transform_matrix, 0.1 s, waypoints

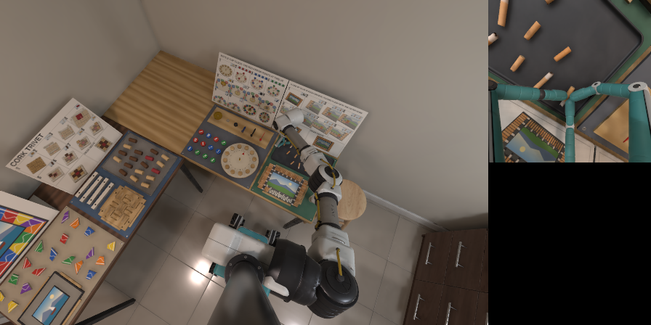R 651 33 -15, -1 0 -100, -4 100 0, 3, tips 0 -11 167, 6 4 168, -5 4 168. Camera 30 19 1179, 33 14 -93, 39 -92 0
matrix: -0.999 -0.039 -0.009 0.651 -0.039 0.999 0.002 0.033 0.009 0.003 -1.000 -0.015; gripper: 0.003; thumb: 0.000 -0.011 0.167; index: 0.006 0.004 0.168; middle: -0.005 0.004 0.168

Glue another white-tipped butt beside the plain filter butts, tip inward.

matrix: -1.000 -0.029 0.000 0.652 -0.029 1.000 0.011 0.033 0.000 0.011 -1.000 0.000; gripper: 0.000; thumb: 0.000 -0.007 0.165; index: 0.002 0.001 0.164; middle: -0.001 0.001 0.164
